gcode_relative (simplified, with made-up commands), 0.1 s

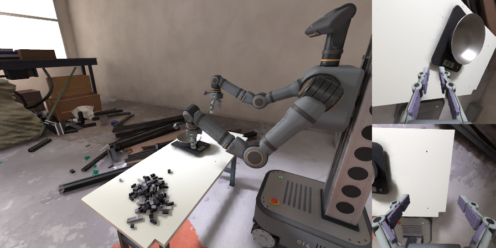R 641 -217 169, 0 0 -100, 0 -100 0, 106. L 575 199 104, 19 -39 -90, 32 -84 43, 23. Camera 113 950 553, 53 -77 -35, -83 -56 -2

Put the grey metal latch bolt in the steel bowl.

T1 G91 G1 X0.0 Y0.3 Z0.1
T2 G91 G1 X-1.5 Y23.0 Z-0.5 A1.4 B-0.2 C1.6 S23.0
